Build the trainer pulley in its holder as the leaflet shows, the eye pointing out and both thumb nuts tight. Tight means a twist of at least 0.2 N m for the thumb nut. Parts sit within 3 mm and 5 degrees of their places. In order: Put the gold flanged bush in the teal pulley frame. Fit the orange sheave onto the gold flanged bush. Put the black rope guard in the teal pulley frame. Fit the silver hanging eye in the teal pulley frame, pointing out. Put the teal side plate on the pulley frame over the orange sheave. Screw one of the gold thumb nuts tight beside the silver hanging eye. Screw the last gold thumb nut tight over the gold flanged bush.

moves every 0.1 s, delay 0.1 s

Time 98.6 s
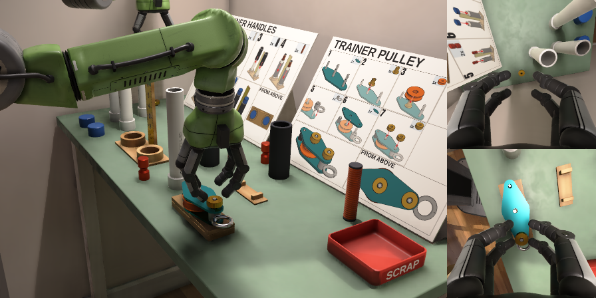C524 R499595430495599513593500536027t519478647i518521647m482522647r482478647e430536393 L453567594501600496405500468036t518526647i518474647m482474647r482526647e427522526

R493499494500447500500
R494500493500444500500m500499500r500501500
R496500493500443500500
R498501493500447500500
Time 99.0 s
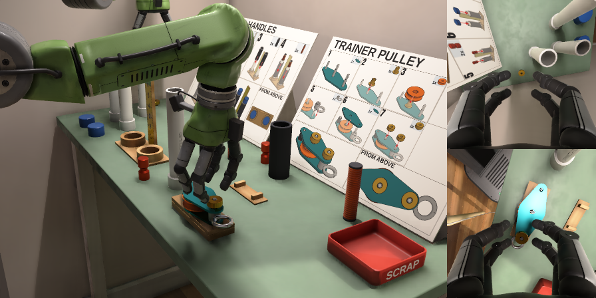C524 R497594428488599507550500586035t519474647i518526647m482526647r482474647e432535394 L453567594501600496405500468036t518526647i518474647m482474647r482526647e427522525

R499508495500466500500
R499514497
R499511499500498500500
R500504499
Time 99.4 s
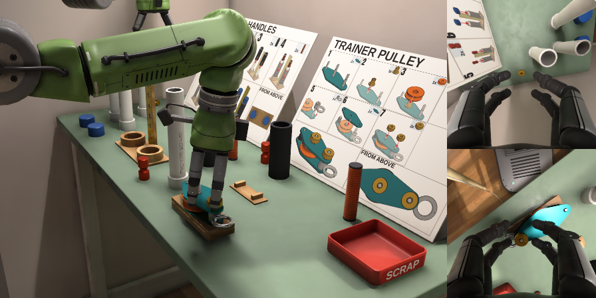C524 R496597426486599501502500600035t519474647i518526647m482526647r482474647e434535395 L453567594501600496405500468036t518526647i518474647m482474647r482526647e427522525

hold
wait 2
R499500499t500507500i500494500m500494500r500507500
R499501499499500500500t500512500i500488500m500489500r500512500
Rt500513500i500487500m500488500r500513500
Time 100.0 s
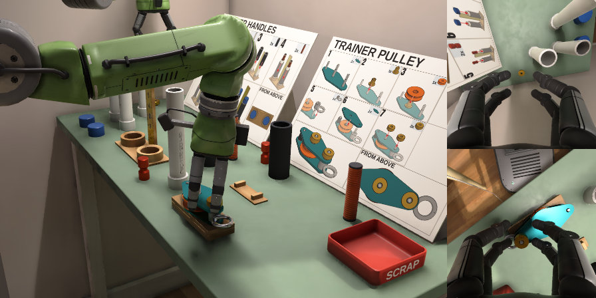C524 R496598426486599501503500600033t519476647i518525647m482525647r482475647e434535395 L453567594501600496405500468036t518526647i518474647m482474647r482526647e427522525

R499500499t500506500i500494500m500489500r500507500
Rt500504499i500494499m500500499r500501498
Rt500507496i500490495m500486494r500516493
Rt500515492i500478489m500474488r500528487
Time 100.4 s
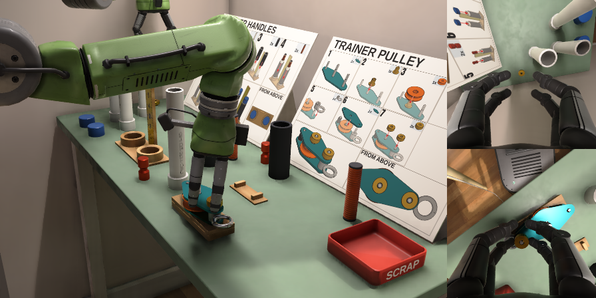C524 R496599426486599500502501600010t519487647i518514647m482519648r482480648e434535395 L453567594501600496405500468036t518526647i518474647m482474647r482526647e427522525

Rt500522487i500470481m500462479r500539478
Rt500525484i500466475m500453469r500548468
R498499500t500525483i500466474m500452467r500548466
Rr500548466
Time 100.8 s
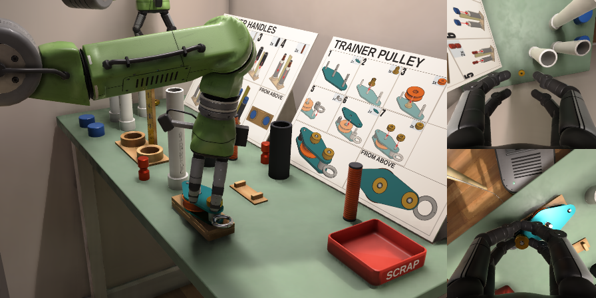C524 R496599425486599500502501600000t519495643i518504642m482518647r482483647e434535395 L453567594501600496405500468036t518526647i518474647m482474647r482526647e427522525

Rt500524484i500467475m500453468r500548467
R499499500
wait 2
Rr500547467
R499499500500506500500i500467476m500454469
R500499501500515500500r500547468
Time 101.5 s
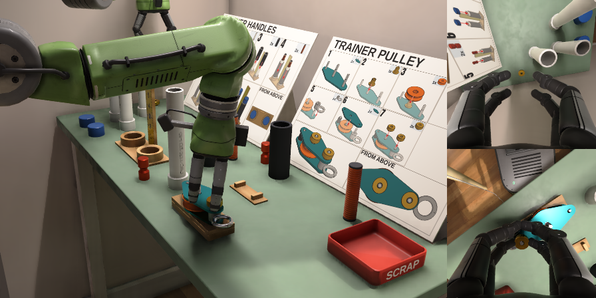C524 R496599426486599500502501600000t519495643i518504642m482518647r482483647e434535395 L453567594501600496405500468036t518526647i518474647m482474647r482526647e427522525

R500499502501522499500
R500499502501525499500
R500499502500526500500t499523485
R501499502500526500500
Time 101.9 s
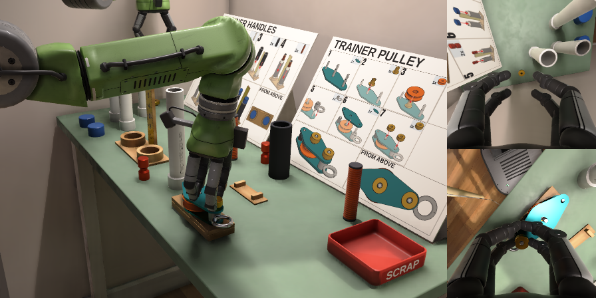C524 R496599427487599504529500596000t519495643i518504642m482518647r482483647e433535394 L453567594501600496405500468036t518526647i518474647m482474647r482526647e427522525

R501499502500525500500
R501499501500525499500
R501499501500526499500
R501500502501526500500
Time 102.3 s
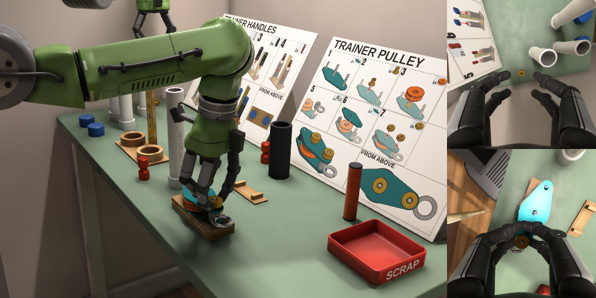C524 R497599428489599508561500580000t518495643i518504642m482518647r482483647e433536394 L453567594501600496405500468036t518526647i518474647m482474647r482526647e427522525

R500500503501525500500
R500499503500525500500i500468476
R500499503500525500500m500455470
R501500503501526500500
